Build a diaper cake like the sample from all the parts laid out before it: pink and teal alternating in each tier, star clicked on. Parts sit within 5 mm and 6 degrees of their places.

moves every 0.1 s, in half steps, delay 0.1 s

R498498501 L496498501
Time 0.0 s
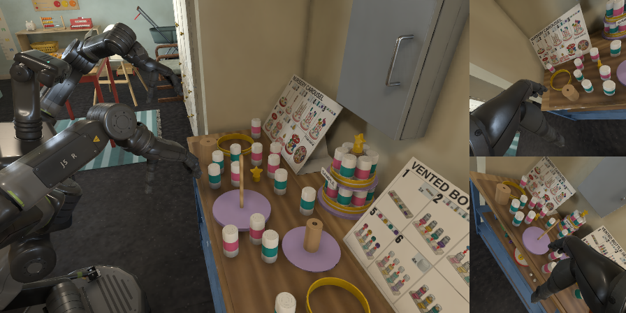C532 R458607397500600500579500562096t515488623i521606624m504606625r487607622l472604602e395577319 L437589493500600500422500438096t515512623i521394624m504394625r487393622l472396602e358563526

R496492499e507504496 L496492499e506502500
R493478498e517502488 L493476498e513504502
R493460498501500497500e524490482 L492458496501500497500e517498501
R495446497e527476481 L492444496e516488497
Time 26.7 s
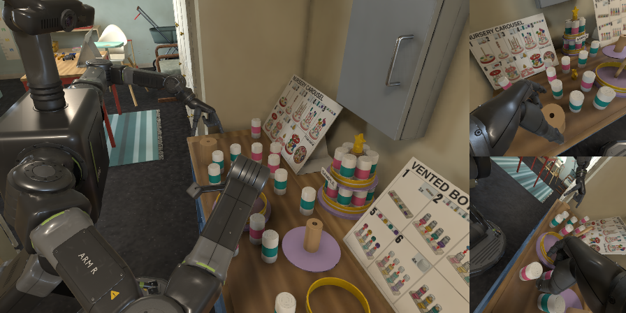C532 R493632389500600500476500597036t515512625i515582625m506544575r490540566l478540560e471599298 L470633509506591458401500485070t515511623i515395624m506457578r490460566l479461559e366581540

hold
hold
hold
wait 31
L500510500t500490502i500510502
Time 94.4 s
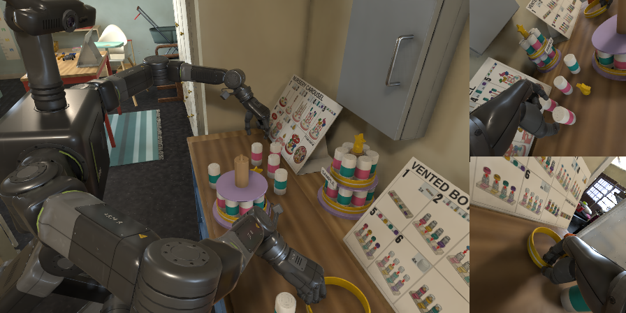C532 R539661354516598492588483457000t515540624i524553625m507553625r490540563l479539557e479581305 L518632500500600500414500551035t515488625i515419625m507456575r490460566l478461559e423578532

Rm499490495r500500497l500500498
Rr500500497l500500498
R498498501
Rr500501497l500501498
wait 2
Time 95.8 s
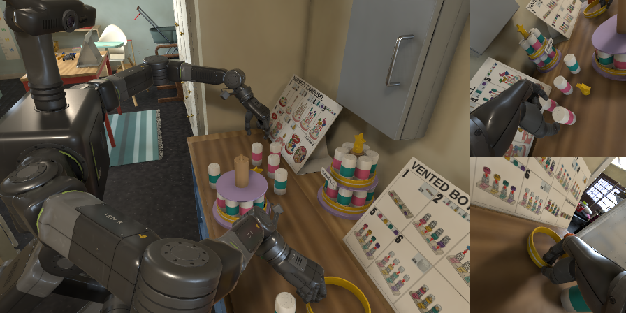C532 R539661354516598492589483457000t515540624i524553625m507553625r490543556l478541551e479581305 L518632500500600500414500551035t515488625i515419625m507456575r490460566l478461559e423578532

R478436530500494500500e497470499
R461428550500490500500e502464508
R452424566500488500500e507464515
R445426572500486500500e511468520
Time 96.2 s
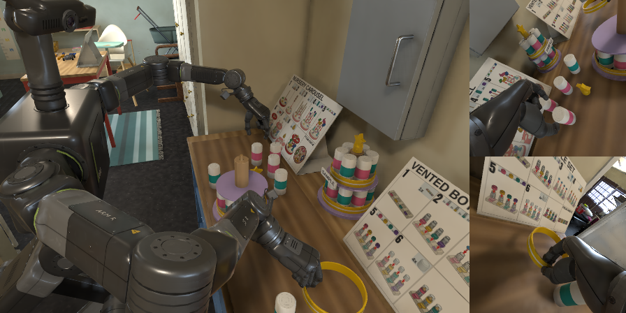C532 R534648360516598493590482461000t515540624i524553625m507553625r490543556l478541551e478574305 L518632500500600500414500551035t515488625i515419625m507456575r490460566l478461559e423578532

R442426575500486500500e513466527
R442428573500486500500e515462533
R446422574500486500500
R443428573501484502500
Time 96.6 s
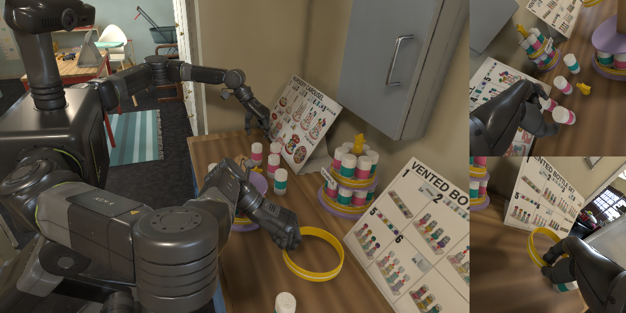C532 R524635373517598495593482468000t515540624i524553625m507553625r490543556l478541551e480568309 L518631500500600500414500551035t515488625i515419625m507456575r490460566l478461559e423577532

R444426575500484500500
R444426575500484500500e514454550
R444426575500486500500e512446557
R444426575500486500500
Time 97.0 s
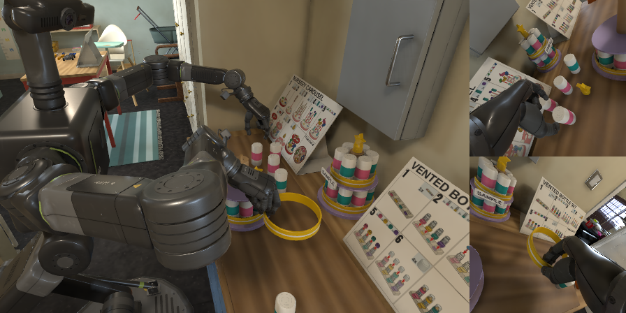C532 R512620390518598497596482480000t515540624i524553625m507553625r490543556l478541551e483558321 L518632500500600500414500551035t515488625i515419625m507456575r490460566l478461559e423578532

R442426575500486500500
R442434575501486502500
R443442579501484502500
R443458585500484500500e503462583
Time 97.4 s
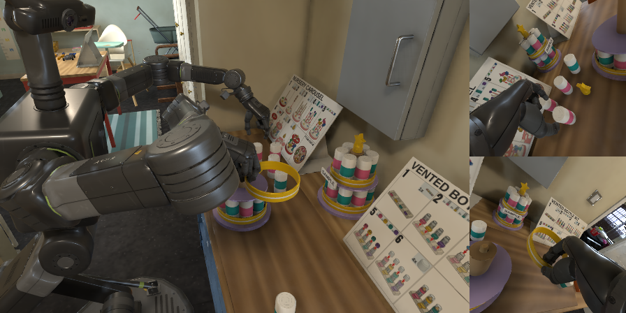C532 R502608403518598498598482488000t515540624i524553625m507553625r490543556l478541551e484551330 L518632500500600500414500551035t515488625i515419625m507456575r490460566l478461559e423578532

R441474590500484500500e499462595
R443492590500486500500e489456598
R448510580500486500500e489468590
R461536561500486500500e498494572
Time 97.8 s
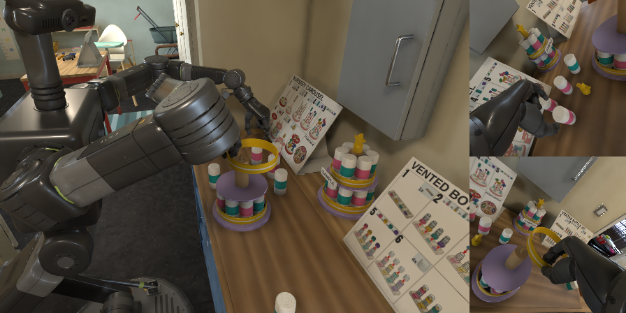C532 R491602420517598499598483498000t515540624i524553625m507553625r490543556l478541551e484543348 L518632501500600500414500551035t515488625i515419625m507456575r490460566l478461559e423578532

R473562540501484502500
R485586519503484501500
R494598506502486499500e531568519
R497592499502488499500e526566515
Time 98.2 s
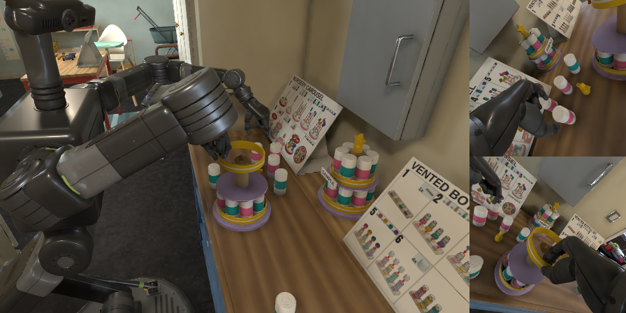C532 R485616430517599501598483509000t515540624i524553625m507553625r490543556l478541551e486549360 L518632500500600500414500551035t515488625i515419625m507456575r490460566l478461559e423578532

R497572497500490500500
R497544497
R497524497500496500500
R499512498
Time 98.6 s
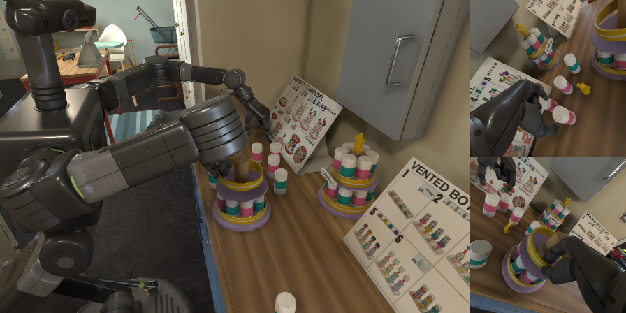C532 R484629430517599502597483515000t515540624i524553625m507553625r490543556l478541551e489557362 L518632500500600500414500551035t515488625i515419625m507456575r490460566l478461559e423578532

hold
hold
hold
Rm498489494
hold
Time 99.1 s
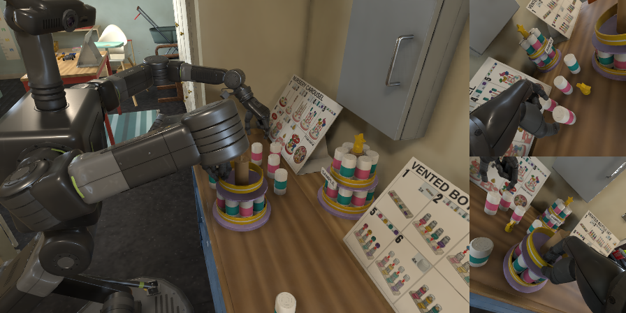C532 R485630430517599502597483515000t515540624i524553625m507553625r490543556l478541551e489557362 L518632501500600500414500551035t515488625i515419625m507456575r490460566l478461559e423578532

R499498496
hold
hold
hold
R500504494t503518493i498490496m500490495 L499510498
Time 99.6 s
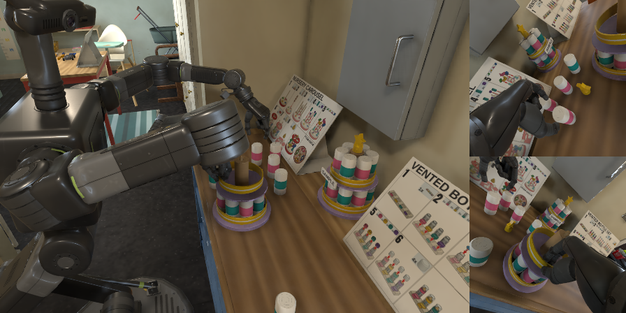C532 R485630430517599502597483515000t515540624i524553625m506553625r490543556l478541551e489557362 L518632500500600500414500551035t515488625i515419625m507456575r490460566l478461559e423578532

R501512491t503517494i498491497m500491496 L499526498
R500520494t503516494i498492497 L499542496
R499518496t502512496i498494498m499494497 L499548496t500498500i500503501
R497510499t500504499i499498499m499498499 L497546499t500495500i500505501
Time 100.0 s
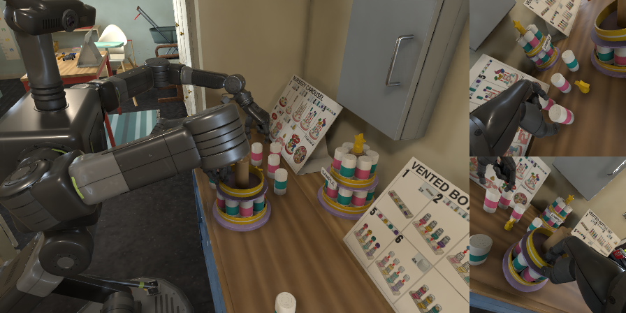C532 R485634429517599502597483515000t516539624i524553626m507553625r490543556l478541551e490560362 L518639500500600500414500551035t515488625i515419625m507456575r490460566l478461559e424581532

Rt499500500i500501500m500501500 L497536499i500505500
Rt500499500m500501500 L497518499t500496500i500505500
Rt500499499i500502499m500502499 L499504498t500496500i500506500
Rt500498499i500502499m500502499 Lt500496500i500505500
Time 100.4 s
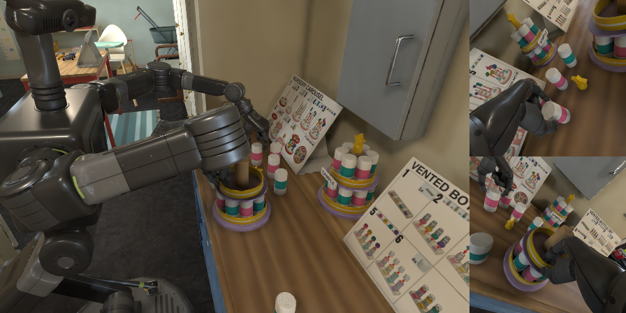C532 R485634429517599502597483515002t515537624i524554626m507555626r490543556l478541551e490560362 L518644501500600500414500551026t515483625i515426626m507456575r490460566l478461559e424584532

Rt500494499i501509500m500507499r500499501l500499501 Lt500496500i500506500
Rt500494500i500507500m500506500r500499502 Lt500498499i500503499
R499496498t500497501r500498506l500499504 L497496497t500493498i501508498m500500498r500500499l501500499
R499484498i499500500m499501501r500499504 L497482497t501487498i502513497m500500497r500500497l501500497
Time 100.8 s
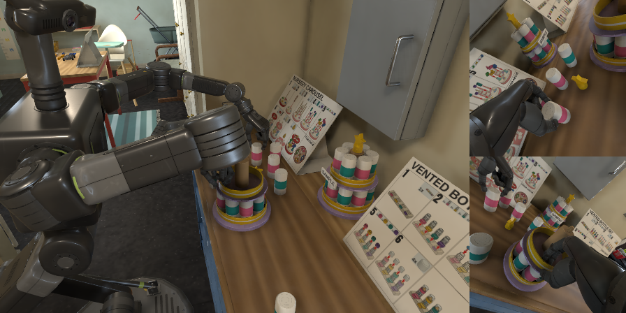C532 R485634429517599502597483515014t515532624i524562625m507561625r490542557l478541552e490560362 L518644501500600500414500551024t515482624i515428625m507456575r490460566l478461559e424584532

R501468496r500498507l501499506 L499462496t501485498i502514497m500500497
R503446489r500499505e490462476 L499432496m500500497r500500497
R507434477r500499504l501499504e489456459 L499412490500498500500t501486497i501514497m500500497r500500497l501499497e498462501
R518442452501500502500r500500502e491466425 L495404472500496500500m500500497e499456498
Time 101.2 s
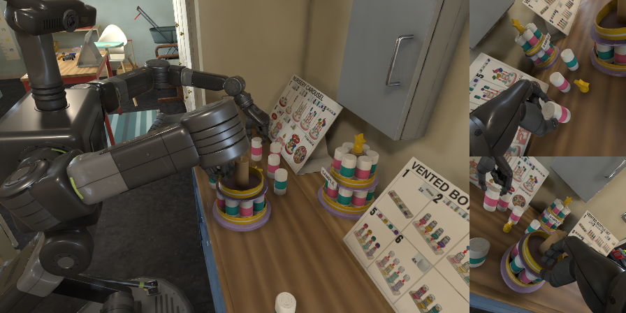C532 R486627428517599502597483515014t515533625i524561625m506561626r490540565l478539558e489557360 L518636500500600500414500551021t515480624i516430625m507456571r490460562l479461556e424581532

R531462427500500506500e490482396 L490410449500492500500m500500497r500500497e503454495
R544480406e485496375 L486426425501488502500m500500497r500499497l500500498e507456489
R547486397498500507500e476504367 L485434406500486500500
R546488395498500507500e467512364 L482440397500484500500m500500497r500499498l500500498
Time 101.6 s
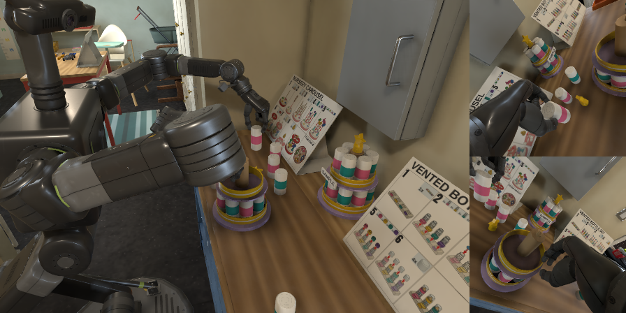C532 R494620412513599502598486515014t515533625i524561625m506561626r490540566l479539559e486552334 L516618487500600500411500545021t515480624i515430625m507456566r490460558l479460553e424570531

R547488397498500507500e456514369 L482442397500484500500
R547490399500500506500e447520374 L482442397500484500500
R547488399500500506500 L482440397500484500500m500499498r499499499l500499499
R547490397500500506500 L482442397500482500500
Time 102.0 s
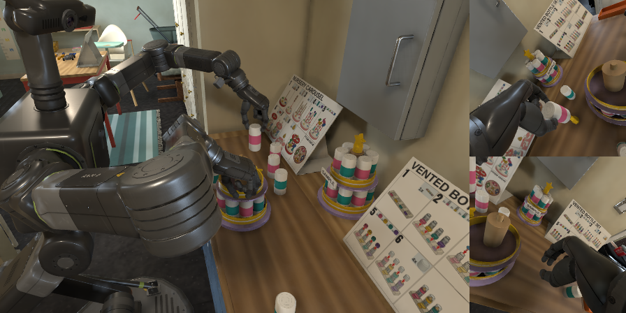C532 R502619394509600501598491516014t515533625i524561625m506561626r490540566l479539559e479555315 L514609470500600500407500536021t515480624i515430625m507456564r490459557l479460552e428564527

R547488397498500507500 L482442399498482501500
R547488397498500507500 L483444400498484501500r500499499l500499499
R546488399498500507500e433530429 L483448409500486500500e532446443
R544490406500500506500e439526442 L485458427500488500500
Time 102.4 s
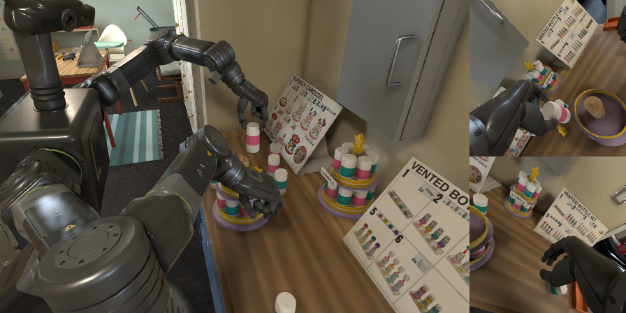C532 R513617372503600501599497516014t515533625i524561625m506561626r490540566l479539559e464563291 L511597448500600500403500524022t515480624i515430625m507455563r490458556l478458551e437552515

R540490414499500504500 L488468449500490500500
R529492434 L493482471
R520492458499500503500 L495488485
R508494481 L496494495500498500500
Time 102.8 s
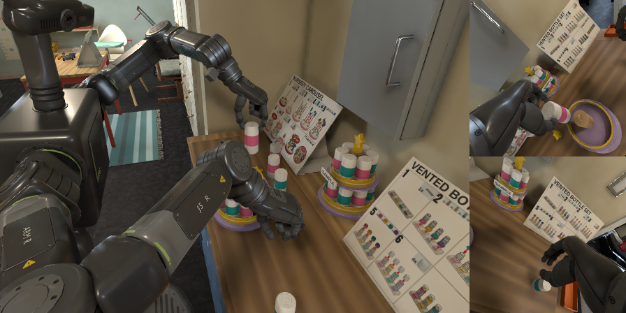C532 R520616358500600501599500516014t515533625i524561625m506561626r490540566l479539559e456567285 L510593440500600500402500520022t515480624i515430625m507455563r490458556l478458551e440547510

hold
hold
hold
hold
hold
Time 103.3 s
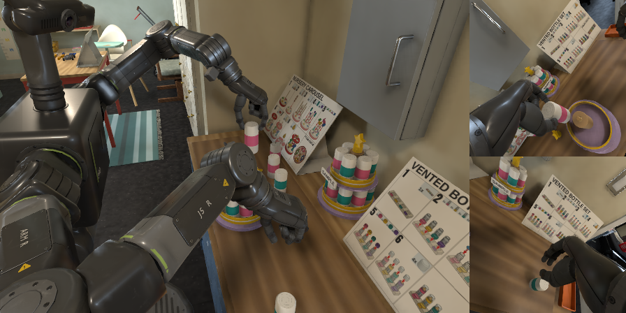C532 R520615357500600500599500516014t515533625i524561625m506561626r490540566l479539559e455568284 L510593439500600500402500519022t515480624i515430625m507455563r490458556l478458551e440546509

R497496505 L497498505
hold
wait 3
Rt500498500i500503501m500500499
Rt499489502i499513503m499493494
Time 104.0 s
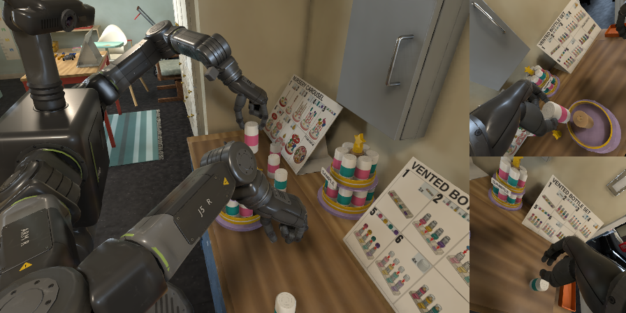C532 R520615357500600500599500516014t515533625i524561625m506561626r490540566l479539559e456568284 L510593440500600500402500519022t515480624i515430625m507455563r490458556l478458551e440547510

Rt500474502i499529502m499482476
Rt500464500i496535499m500483461
Rt501467497i493531496m501490462
Rt500479496m501500475
